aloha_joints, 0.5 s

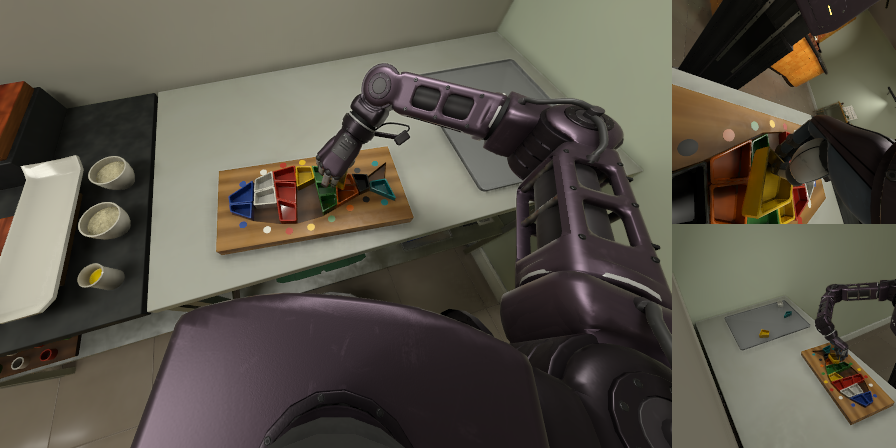R joints 81 25 -90 94 122 -70 -98, 404 46 85, 9 28 -96, -89 46 5, 0, tips 13 33 104, 20 43 106, 6 44 105, -8 36 47, -18 35 43. Torso joints 665. Base. Camera 111 5 503, 41 4 -91, 11 -99 0
[1.420, 0.443, -1.570, 1.642, 2.132, -1.225, -1.702, 0.00, 0.013, 0.033, 0.104, 0.020, 0.043, 0.106, 0.006, 0.044, 0.105, -0.008, 0.036, 0.047, -0.018, 0.035, 0.043, 0.665, 0.000, 0.000, 0.000]

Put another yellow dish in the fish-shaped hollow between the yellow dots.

[1.507, 0.205, -1.727, 1.491, 2.278, -1.296, -1.977, 0.00, 0.015, 0.048, 0.098, 0.018, 0.036, 0.103, 0.005, 0.037, 0.101, -0.009, 0.036, 0.047, -0.018, 0.034, 0.044, 0.665, 0.000, 0.000, 0.000]
